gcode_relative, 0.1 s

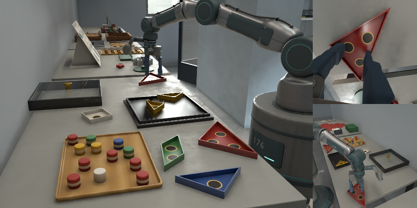R 281 -731 35, 4 -4 -100, 81 -58 6, 52. Base. Camera 854 653 394, -38 -86 -33, -91 41 0

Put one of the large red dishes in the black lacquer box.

G91 G1 X0.3 Y0.2 Z-4.3
